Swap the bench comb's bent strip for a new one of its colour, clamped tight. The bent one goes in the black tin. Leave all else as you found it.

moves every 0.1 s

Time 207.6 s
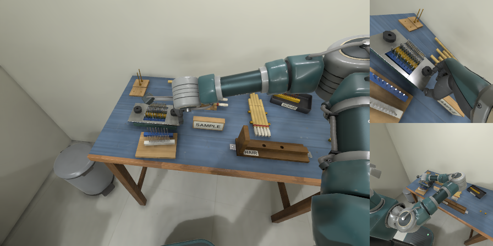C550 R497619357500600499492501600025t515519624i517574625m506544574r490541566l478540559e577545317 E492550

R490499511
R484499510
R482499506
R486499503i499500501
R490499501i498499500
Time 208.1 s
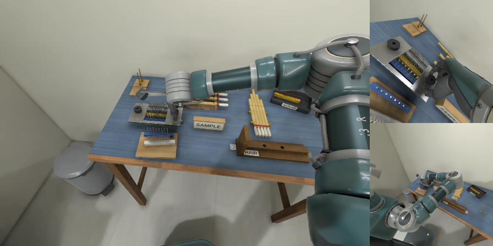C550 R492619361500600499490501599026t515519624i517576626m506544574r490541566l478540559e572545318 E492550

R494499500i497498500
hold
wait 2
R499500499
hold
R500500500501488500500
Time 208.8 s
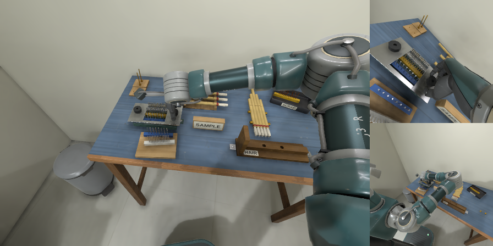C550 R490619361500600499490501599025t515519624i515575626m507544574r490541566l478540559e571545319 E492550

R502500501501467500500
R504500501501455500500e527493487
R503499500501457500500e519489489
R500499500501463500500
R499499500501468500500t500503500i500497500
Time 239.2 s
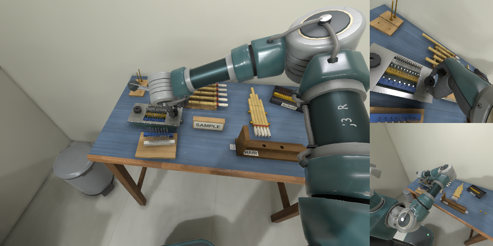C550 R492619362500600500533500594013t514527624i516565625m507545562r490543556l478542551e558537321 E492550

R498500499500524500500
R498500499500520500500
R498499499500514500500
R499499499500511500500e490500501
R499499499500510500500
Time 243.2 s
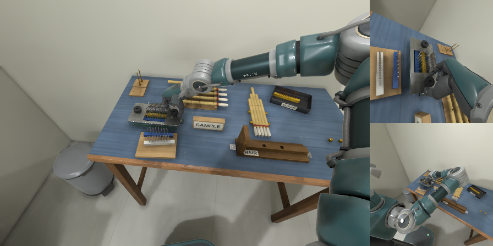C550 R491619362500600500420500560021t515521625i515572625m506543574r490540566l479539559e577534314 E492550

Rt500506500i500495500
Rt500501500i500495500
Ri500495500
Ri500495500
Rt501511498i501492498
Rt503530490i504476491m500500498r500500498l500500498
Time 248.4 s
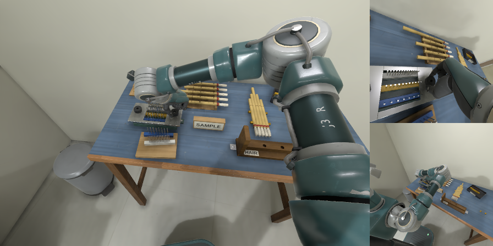C550 R492619362499600500568501573012t512529624i516566625m506545562r490543556l478542551e551541323 E492550

R501500498500521499500
R500499498500497500500
hold
hold
hold
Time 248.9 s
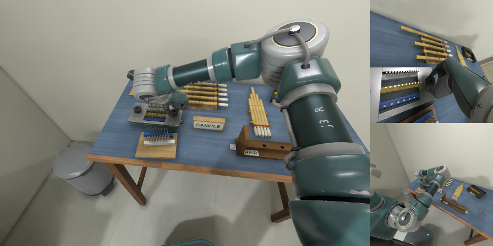C550 R492619362499600500568501574012t512529624i516566625m506545562r490543556l478542551e550541323 E492550

hold
Rt513535485i506466485
Rt505513497i502487497
Rt500499500i500501500
hold
Rt500499500i499502500
Rt501499500i500502500
Rt501494499i500506500m500499502r500499501l500499501
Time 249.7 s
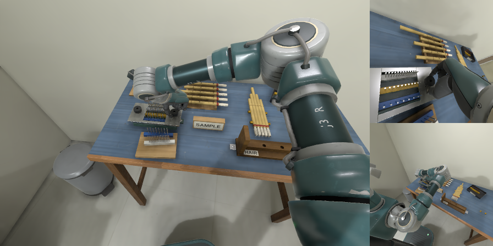C550 R492619362499600500568501573016t512526624i516569625m506545562r490543556l478542551e550541323 E492550

Rt503490499i500510500m500499505r500500503
Rt502493500i499507500m500499506r500498506l501498505
Rt502497500i500502500m500500506r500499504l500499504
R499499499t501501501i500497500m500500506r500498506l501498506
R499492499i500497500m500500505r500499505
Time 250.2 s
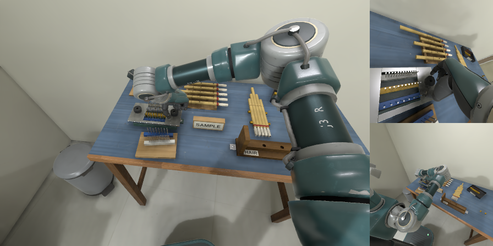C550 R492619362499600500568501573027t515518624i515576625m506544570r490541562l478540556e550541323 E492550

R499484499m500499504r500498503l501499504
R499474498r500500502
R499469496501498500500t500496500i500504500m500500501
R499466490505494501500t500491500i500509500
R499467483508489501500t500486500i500514500
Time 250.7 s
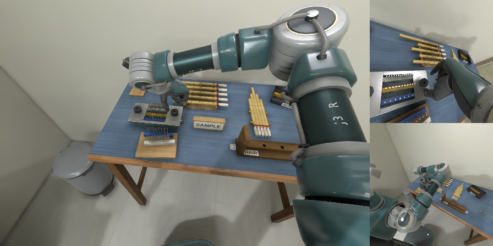C550 R491606360499600502566499575030t515516624i515578625m506544574r490540566l479539560e553534321 E492550

R498468476510484502500t500483500i500516500
R497469472512481502500
R497469471513480502500
R497470471513480502500
R498475476511483502500
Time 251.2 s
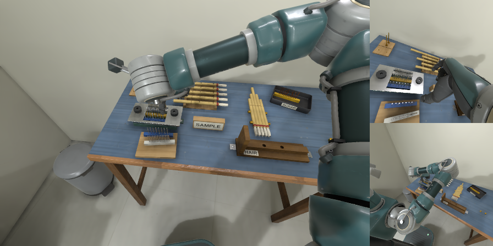C550 R490590349491597522540484590054t515499624i515594625m506544574r490540566l479539560e563524315 E492550

R498481481508488501500
R498489490504493501500
hold
R499500499
hold
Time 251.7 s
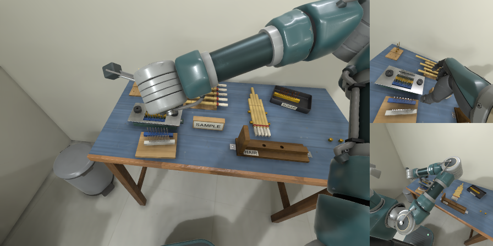C550 R489585344486595527529477593055t515499624i515594625m506544574r490540566l479539560e568522313 E492550

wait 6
R499500498
hold
hold
hold
hold
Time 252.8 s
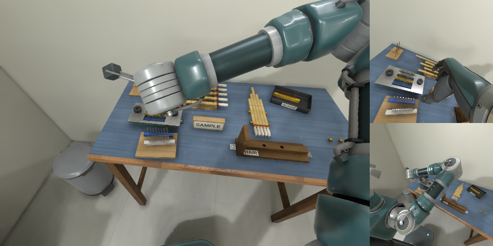C550 R489585344486595527529477593055t515499624i515594625m506544574r490540566l479539560e567522313 E492550

hold
hold
hold
hold
hold
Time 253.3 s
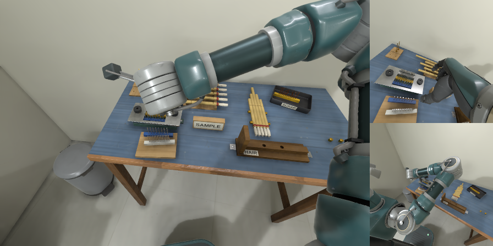C550 R489585344486595527529477593055t515499624i515594625m506544574r490540566l479539560e567522313 E492550

done
